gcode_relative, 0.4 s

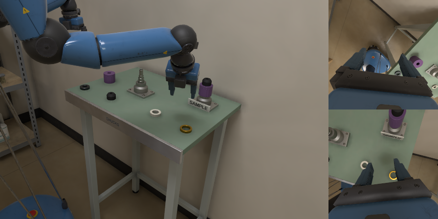R 583 -255 115, 37 32 -87, 66 -75 1, 59. L 433 371 132, 8 -1 -100, 64 -76 6, 94. Base. Camera 75 -839 464, 53 70 -48, 82 -57 6

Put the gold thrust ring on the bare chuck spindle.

T1 G91 G1 X-12.7 Y-44.2 Z-50.9 A0.4 B0.3 C-0.5 S59.0
